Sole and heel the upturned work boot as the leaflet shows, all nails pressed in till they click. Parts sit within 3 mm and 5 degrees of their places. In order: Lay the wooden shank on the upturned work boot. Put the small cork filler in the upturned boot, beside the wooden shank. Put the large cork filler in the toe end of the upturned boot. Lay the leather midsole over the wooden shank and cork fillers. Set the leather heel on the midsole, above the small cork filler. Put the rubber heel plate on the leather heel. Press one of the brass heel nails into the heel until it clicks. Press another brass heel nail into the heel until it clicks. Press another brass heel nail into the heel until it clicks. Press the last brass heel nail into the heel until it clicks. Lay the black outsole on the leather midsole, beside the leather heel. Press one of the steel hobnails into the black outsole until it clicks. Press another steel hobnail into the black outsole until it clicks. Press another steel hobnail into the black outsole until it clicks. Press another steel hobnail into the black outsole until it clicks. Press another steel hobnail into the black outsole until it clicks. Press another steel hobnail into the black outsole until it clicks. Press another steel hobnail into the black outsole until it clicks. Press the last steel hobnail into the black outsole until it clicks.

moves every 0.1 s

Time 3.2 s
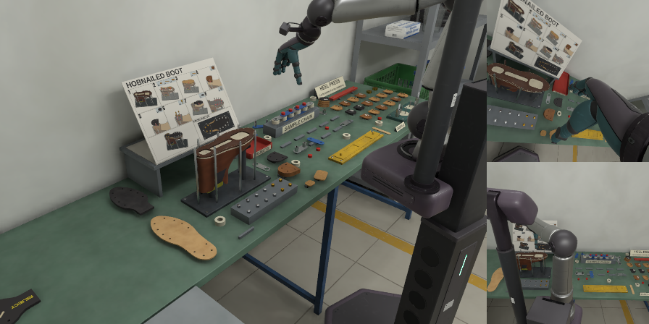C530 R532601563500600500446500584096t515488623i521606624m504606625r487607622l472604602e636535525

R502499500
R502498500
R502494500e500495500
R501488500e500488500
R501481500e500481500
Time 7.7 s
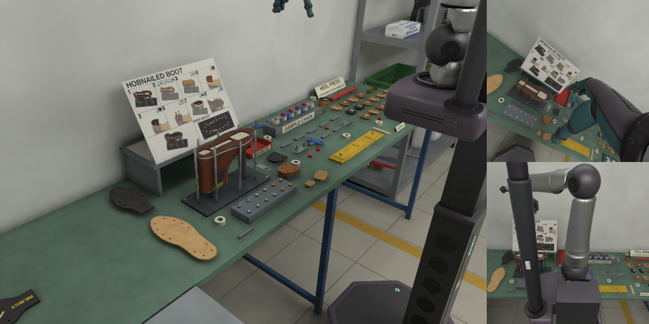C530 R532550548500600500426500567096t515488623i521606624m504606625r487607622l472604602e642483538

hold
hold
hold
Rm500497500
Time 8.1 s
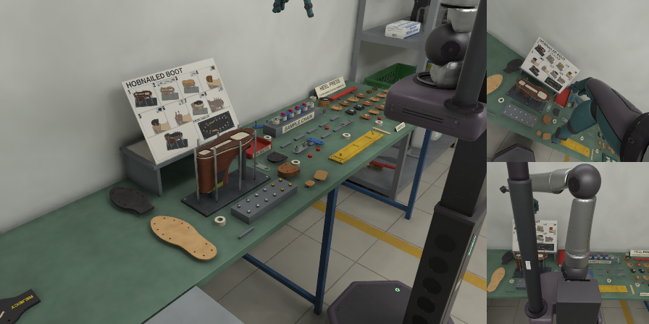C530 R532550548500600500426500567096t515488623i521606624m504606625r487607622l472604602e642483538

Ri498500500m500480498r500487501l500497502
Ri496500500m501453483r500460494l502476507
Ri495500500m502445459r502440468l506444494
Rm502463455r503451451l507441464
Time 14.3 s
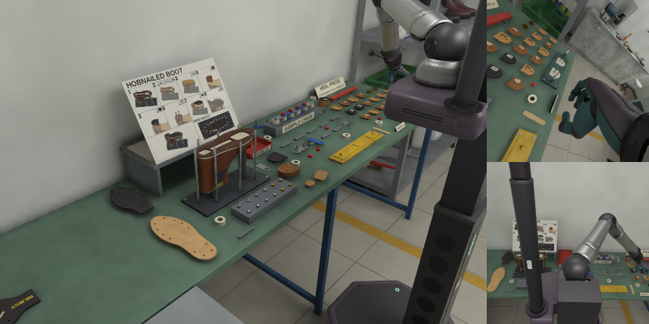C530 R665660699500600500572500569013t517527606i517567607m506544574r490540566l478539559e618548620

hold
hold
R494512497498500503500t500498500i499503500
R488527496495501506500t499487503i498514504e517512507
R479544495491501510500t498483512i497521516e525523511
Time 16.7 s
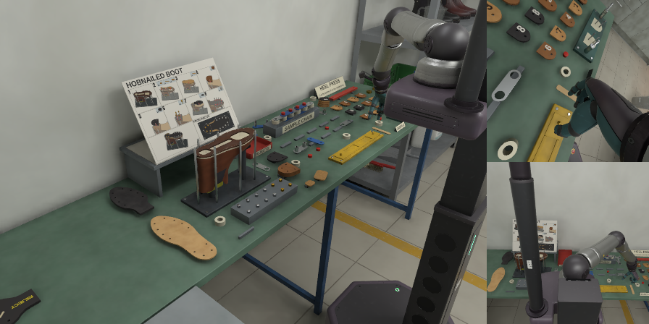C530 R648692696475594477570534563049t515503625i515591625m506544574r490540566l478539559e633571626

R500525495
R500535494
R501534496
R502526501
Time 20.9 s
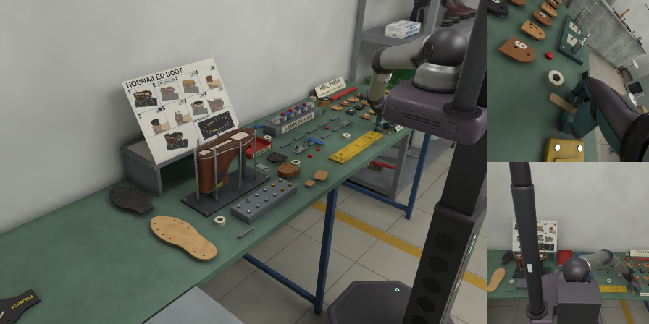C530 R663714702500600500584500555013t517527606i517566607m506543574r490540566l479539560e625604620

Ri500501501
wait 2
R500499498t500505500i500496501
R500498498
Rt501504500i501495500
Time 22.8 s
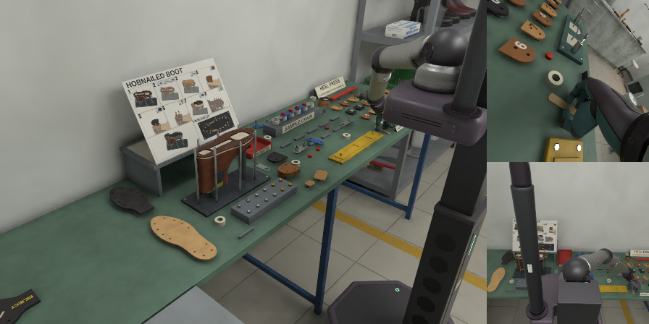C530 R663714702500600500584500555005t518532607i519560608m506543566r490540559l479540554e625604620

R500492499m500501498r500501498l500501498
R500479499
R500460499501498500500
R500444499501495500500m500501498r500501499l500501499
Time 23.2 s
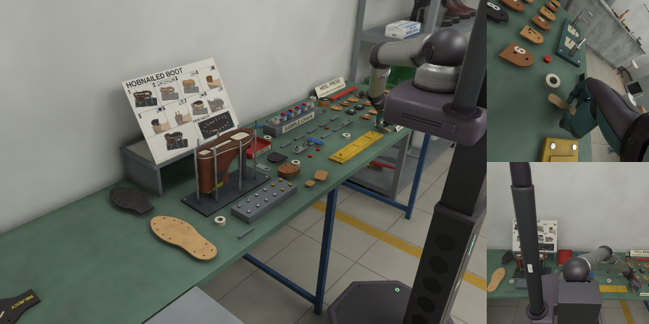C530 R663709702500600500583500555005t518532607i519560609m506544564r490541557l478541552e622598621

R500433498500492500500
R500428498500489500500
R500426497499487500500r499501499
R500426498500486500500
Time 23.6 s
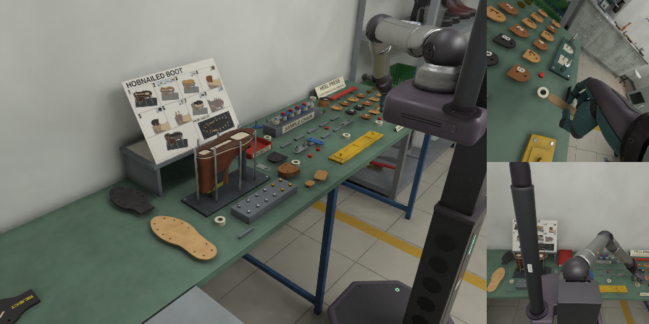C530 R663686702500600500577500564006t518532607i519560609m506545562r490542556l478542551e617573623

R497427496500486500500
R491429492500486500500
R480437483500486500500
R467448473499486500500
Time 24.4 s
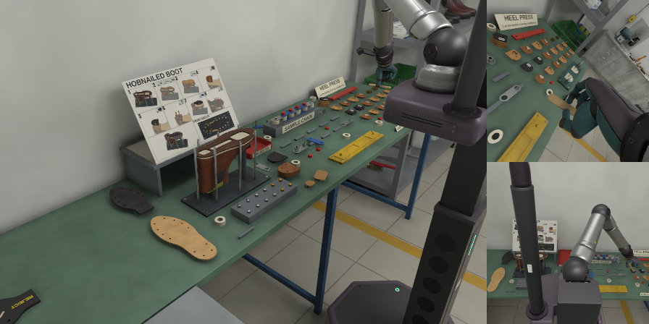C530 R644653688500600501552499586006t518532607i519560609m506545562r490543556l478542551e609534611

R442495455499486500500
R443495455500486500500
R442496455500486501500
R443496455500486501500
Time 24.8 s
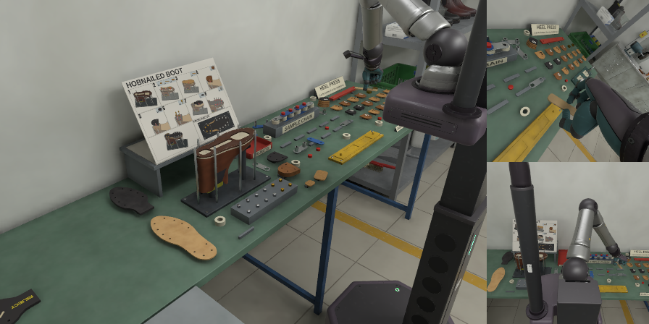C530 R625652673500600501537499593006t518532607i519560609m506545562r490543556l478542551e595529599

R442495456500486501500
R443495456499485500500
R443495456500485500500e465493456
R443496456500486500500e466495454
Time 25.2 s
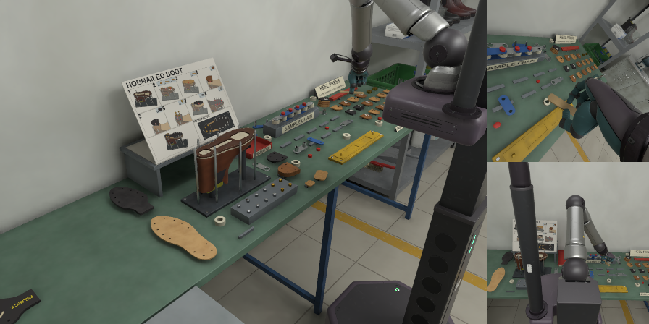C530 R606650658500600500521500598006t518532607i519560609m506545562r490543556l478542551e584525586

R442496456500486500500e469496452
R443496456500486500500e474495452
R443496456499486500500e477495451
R444495456499486500500
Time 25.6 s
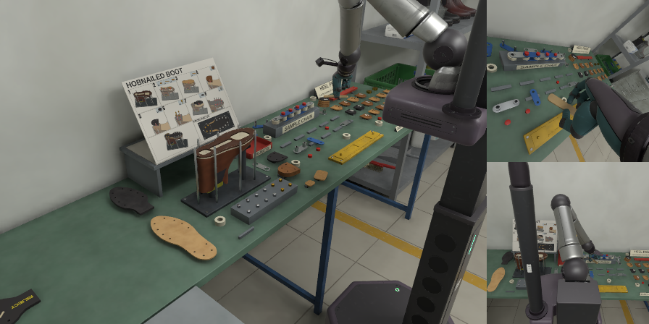C530 R587649643500600501505499600006t518532607i519560609m506545562r490543556l478542551e575524569

R443495456499486500500
R443496456500485500500
R443496456500485501500
R444496457500485501500
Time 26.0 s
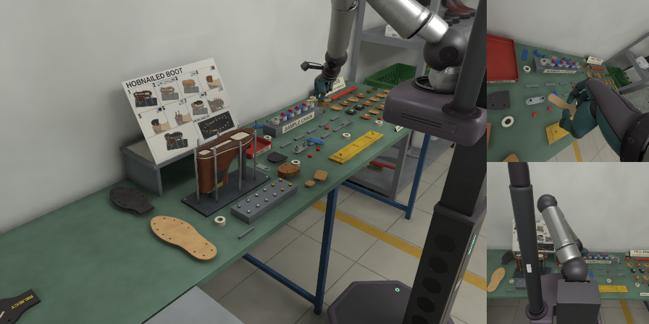C530 R568648629500600500488500599006t518532607i519560609m506545562r490543556l478542551e570523553

R444495457500486501500
R443495457500486500500
R443495456500486500500
R443496456500485500500
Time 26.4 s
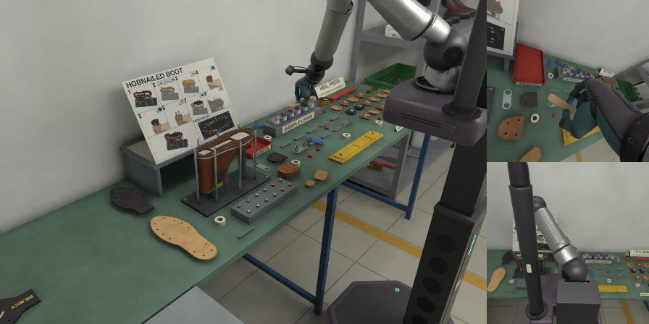C530 R549646614500600501472500596006t518532607i519560609m506545562r490543556l478542551e568523538

R444496457499485501500
R444495457499486500500
R444495457500486501500
R443495456500486500500
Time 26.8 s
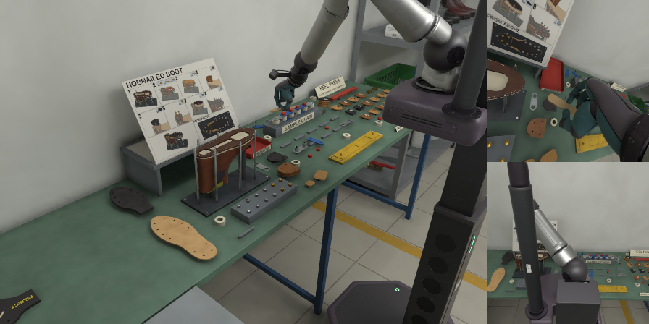C530 R530645599500600500457500590006t518532607i519560609m506545562r490543556l478542551e569523528

R444496456500485500500
R443495456500485500500
R444495457500485501500
R444494457500486501500
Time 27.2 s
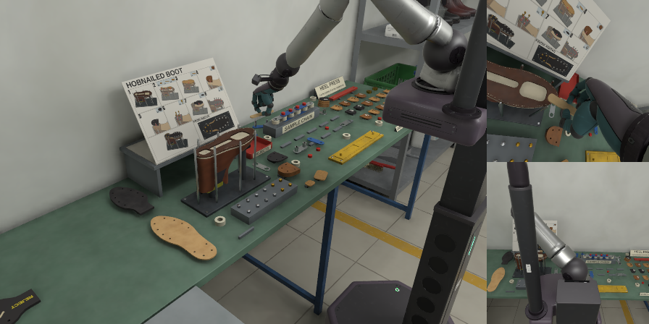C530 R511644584500600500442500582006t518532607i519560609m506545562r490543556l478542551e569526521

R444495457500486501500
R445495457500486500500
R451495462500488500500e494510501
R462496470499490500500e495508503
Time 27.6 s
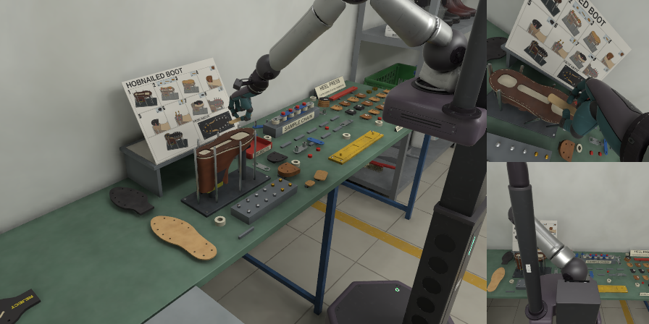C530 R492643570500600500430500571006t518532607i519560609m506545562r490543556l478542551e567529519

R475497481500494501500t499506497i501492495e496506504
Re497504502
R496498496500498501500
hold
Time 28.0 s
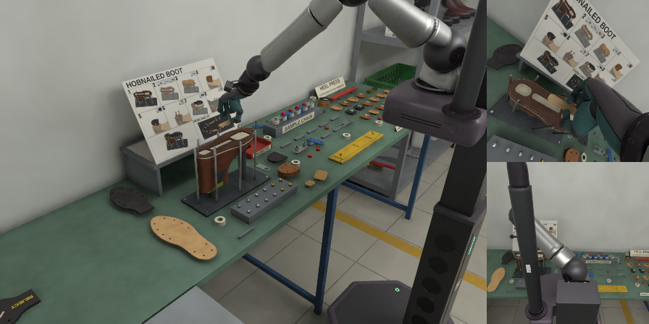C530 R486642565500600500426500567006t518532607i518560608m506545562r490543556l478542551e567530520

hold
hold
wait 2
R503499501
hold
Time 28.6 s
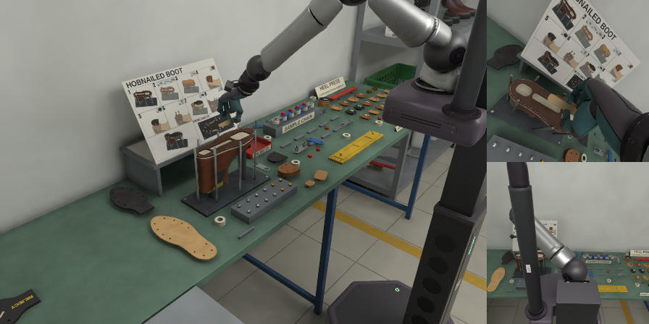C530 R486642565500600500426500567006t518532607i518560608m506545562r490543556l478542551e567530520

hold
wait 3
R502499501
hold
hold
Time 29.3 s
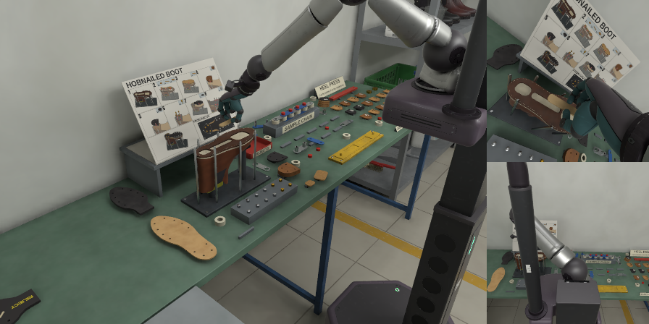C530 R486642565500600500426500567006t518532607i518560608m506545562r490543556l478542551e567529520

R501499500
hold
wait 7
R497508499500501500500
R492519498
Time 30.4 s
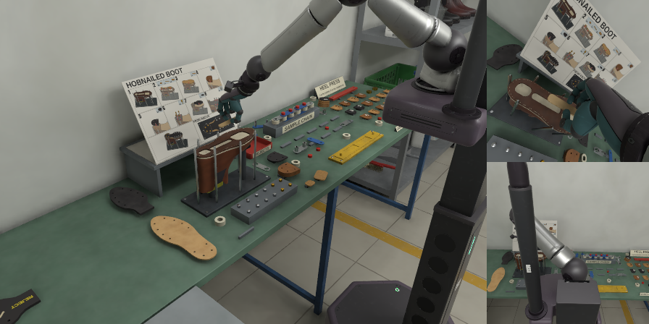C530 R485643565500600500426500567006t518532607i518560608m506545562r490543556l478542551e566530520

R485531497
R481538497
R483534497500501500500
R488526498
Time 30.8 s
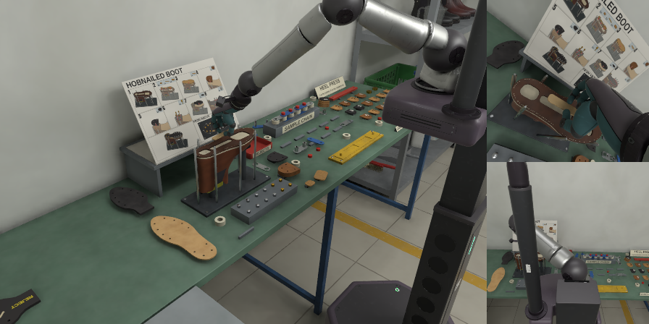C530 R479655564500600500427500568006t518532607i518560608m506545562r490543556l478542551e561541520

R494514499
hold
hold
hold
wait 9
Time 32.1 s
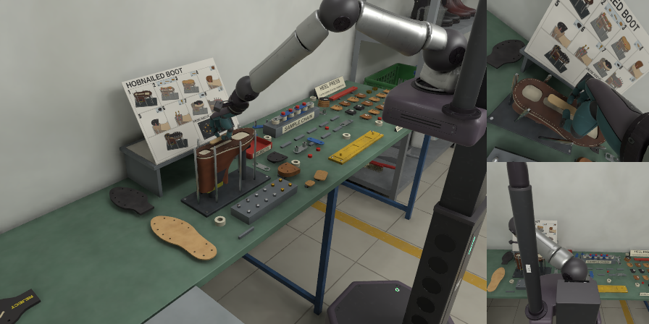C530 R478658564500600500427500568006t518532607i518560608m506545562r490543556l478542551e559545520

R501505499500499500500
R501512499
R501514499
R502512500
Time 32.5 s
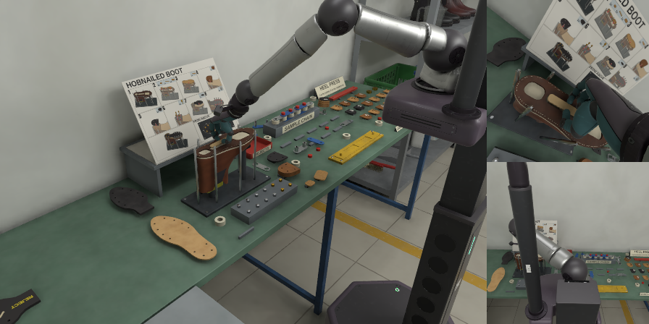C530 R478661564500600500426500568006t518532607i518560608m506545562r490543556l478542551e558548520

R501507500
R502505500
R501503500
hold
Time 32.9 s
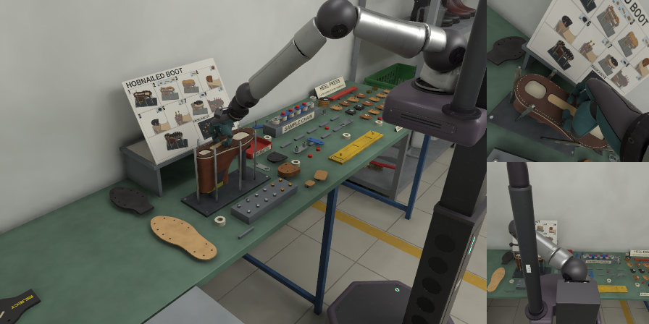C530 R478663564500600500426500568006t518532607i518560608m506545562r490543556l478542551e558550520

hold
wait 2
R502500500t500503498i501496498
R502499501t501500500i500499500
Rt500498500i500502500
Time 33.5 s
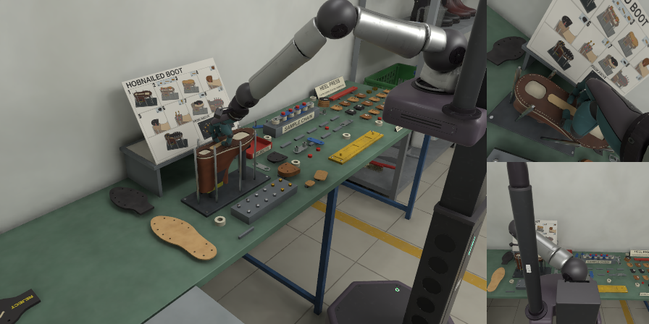C530 R477663564500600500426500568006t518532607i518560608m506545562r490543556l478542551e558550520

R502496500t500496500i500503500
R502486500
R502472500t500499500i500503500m500499502r500499501l500499501
R502456500t500501500m500499506r500499502l500500503
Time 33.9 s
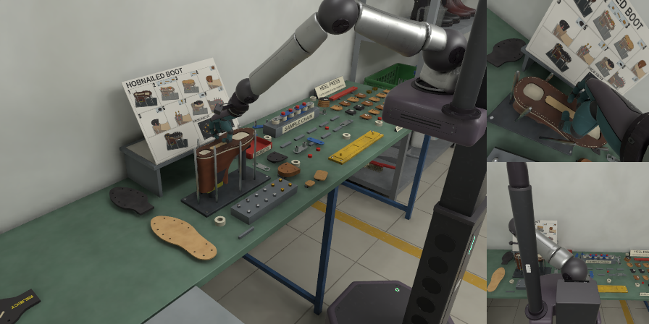C530 R478658564500600500426500568011t518528607i518563608m506544564r490542556l478542552e559547520

R502447500i499501500r500498506l500499504
R502451500m500500506r500499504l501498506
R501462500m500500506
R501478500r500500502l500500502
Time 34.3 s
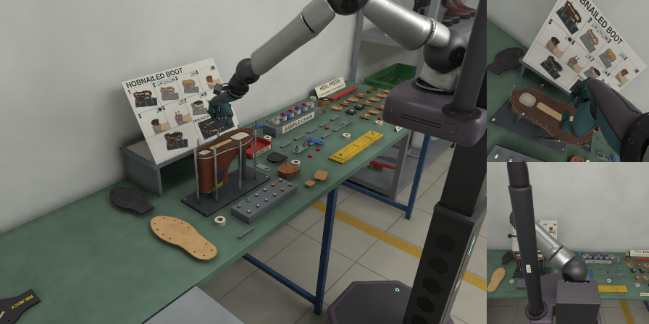C530 R478643564500600500426500568010t518529607i518564608m506544572r490541561l478540558e563535521

R501489500m500500503l500500502
Rr500500502
Rr500500502l501499502
Rr500500502l501499501
Rr500500502
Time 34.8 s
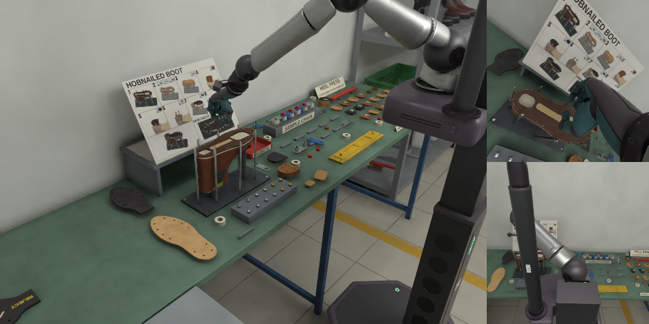C530 R478642564500600500426500568010t518529607i518564608m506544574r490540565l479539560e564534521

Rr500500502 B500502500
B502508500
B505516500
B508525500
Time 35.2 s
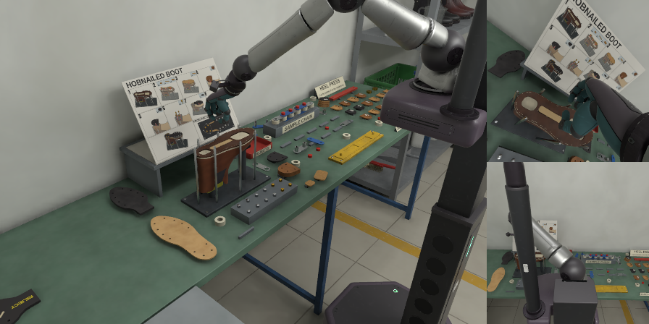C530 R474641561500600500426500568010t518529607i518564608m506544574r490540566l479539560e561534520

B510533500
B512540500
B513546500
B515551500
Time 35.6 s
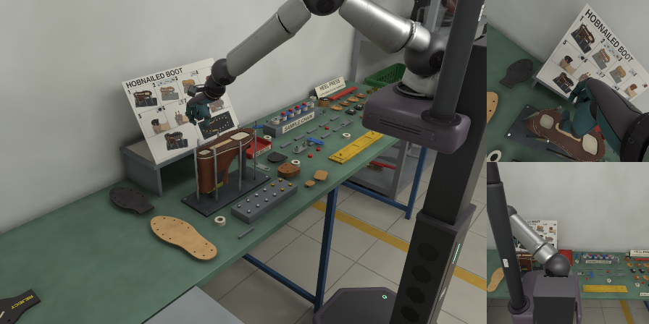C530 R458642552500600500426500568010t518529607i518564608m506544574r490540566l479539560e547534511

B516556499
B518559499
B518561500
B518562500
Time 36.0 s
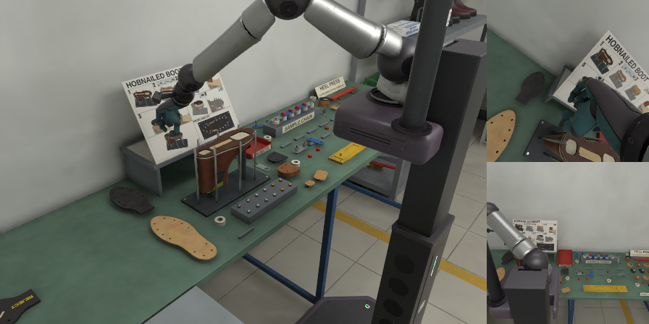C530 R436642538500600500426500568010t518529607i518564608m506544574r490540566l479539560e525534498

B518561500
B518560500
B517557500
B516553500
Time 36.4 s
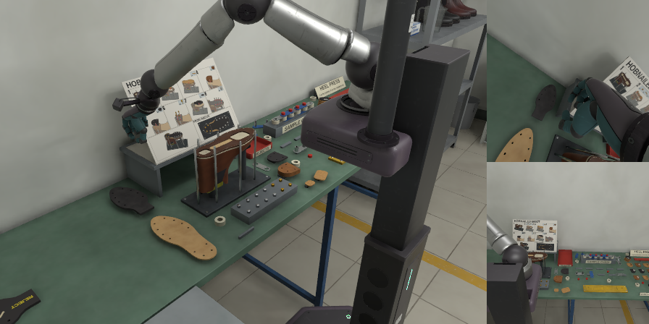C530 R413642525500600500426500568010t518529607i518564608m506544574r490540566l479539560e502534484

B514547500
B512542500
B510535500
B508527500
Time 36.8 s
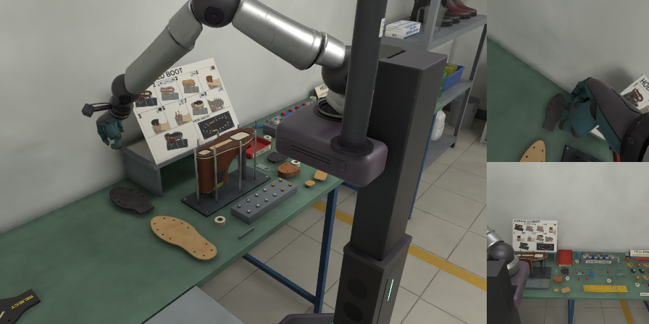C530 R399642516500600500426500568010t518529607i518564608m506544574r490540566l479539560e486533474

B506519500
B503511500
hold
hold
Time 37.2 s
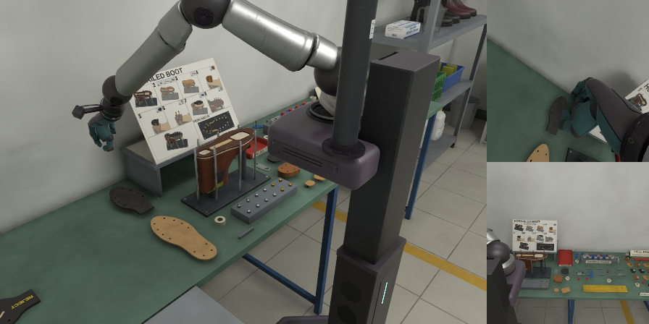C530 R395642514500600500426500568010t518529607i518564608m506544574r490540566l479539560e482533471

hold
hold
hold
hold
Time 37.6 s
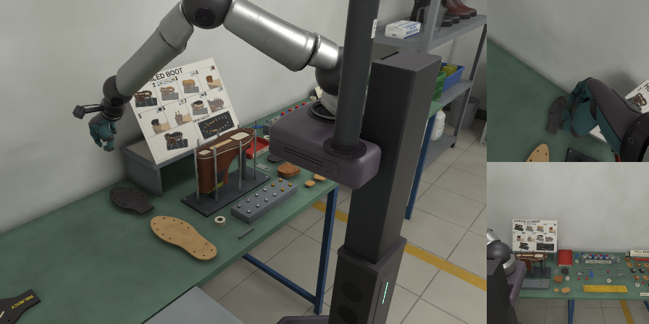C530 R395642514500600500426500568010t518529607i518564608m506544574r490540566l479539560e482534471

hold
hold
R515500503500498500500t499491500i499510499
R530502507500495500500
R548505511500491500500i499507500
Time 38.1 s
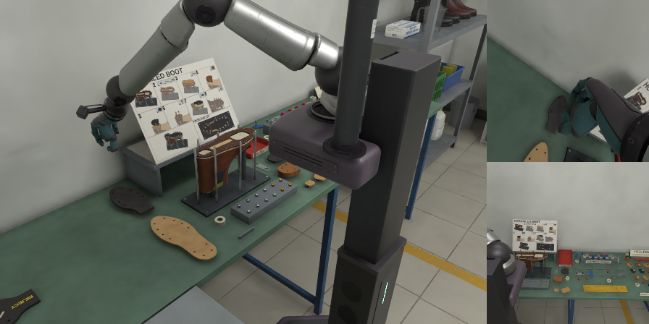C530 R399642514500600500425500566020t517522607i517572607m506544574r490540566l479539560e483532471

R560506515500489500500t499498499
R568507516500488500500
R571507516500487500500
R571507516500487500500
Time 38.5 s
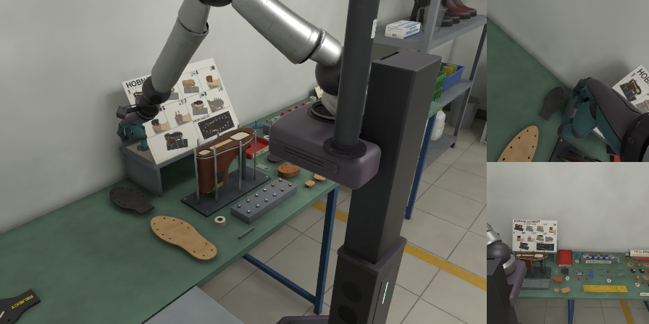C530 R419644520500600501417500556023t516521606i516574608m506544574r490540566l479539560e488522477

R571507516500487500500
R570507516499487500500
R571508516499487500500e510487532
R571508516499487500500
